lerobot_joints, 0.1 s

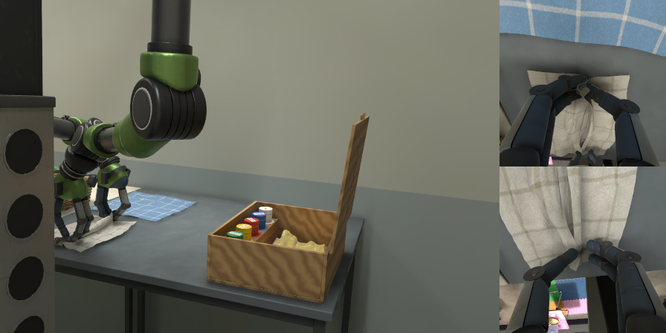R joints -61 -8 89 24 -48 138, 262 121 829, 0 -2 -100, 2 -100 2, 14, tips 0 -16 146, 12 14 147, -12 15 147. L joints -1 -4 83 40 -79 84, 450 148 816, -1 1 -100, 2 -100 -1, 0, tips 0 7 141, 12 -5 144, -12 -5 145. Torso joints 784. Base. Camera -559 -633 1200, 92 35 -18, 36 -93 5
{"right_j1.pos": -60.7, "right_j2.pos": -8.1, "right_j3.pos": 88.7, "right_j4.pos": 23.9, "right_j5.pos": -47.9, "right_j6.pos": 138.1, "right_grip.pos": 11, "right_thumb_x.pos": 0.0, "right_thumb_y.pos": -16.1, "right_thumb_z.pos": 145.7, "right_index_x.pos": 11.5, "right_index_y.pos": 13.9, "right_index_z.pos": 146.6, "right_middle_x.pos": -11.5, "right_middle_y.pos": 15.4, "right_middle_z.pos": 146.8, "left_j1.pos": -0.8, "left_j2.pos": -3.9, "left_j3.pos": 83.1, "left_j4.pos": 40.1, "left_j5.pos": -79.5, "left_j6.pos": 83.8, "left_grip.pos": 0, "left_thumb_x.pos": 0.0, "left_thumb_y.pos": 7.2, "left_thumb_z.pos": 140.8, "left_index_x.pos": 11.5, "left_index_y.pos": -5.4, "left_index_z.pos": 143.7, "left_middle_x.pos": -11.5, "left_middle_y.pos": -4.6, "left_middle_z.pos": 144.9, "t1.pos": 783.8, "forward.pos": 0.0, "left.pos": 0.0, "turn_left.pos": 0.0}

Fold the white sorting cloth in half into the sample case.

{"right_j1.pos": -60.7, "right_j2.pos": -8.2, "right_j3.pos": 88.9, "right_j4.pos": 23.9, "right_j5.pos": -48.0, "right_j6.pos": 138.2, "right_grip.pos": 11, "right_thumb_x.pos": 0.0, "right_thumb_y.pos": -16.4, "right_thumb_z.pos": 145.6, "right_index_x.pos": 11.5, "right_index_y.pos": 14.9, "right_index_z.pos": 146.8, "right_middle_x.pos": -11.5, "right_middle_y.pos": 15.3, "right_middle_z.pos": 146.2, "left_j1.pos": -0.8, "left_j2.pos": -3.8, "left_j3.pos": 82.9, "left_j4.pos": 40.1, "left_j5.pos": -79.3, "left_j6.pos": 83.7, "left_grip.pos": 0, "left_thumb_x.pos": 0.0, "left_thumb_y.pos": -6.2, "left_thumb_z.pos": 134.1, "left_index_x.pos": 11.5, "left_index_y.pos": 5.2, "left_index_z.pos": 138.6, "left_middle_x.pos": -11.5, "left_middle_y.pos": 11.3, "left_middle_z.pos": 136.8, "t1.pos": 783.7, "forward.pos": 0.0, "left.pos": 0.0, "turn_left.pos": 0.0}
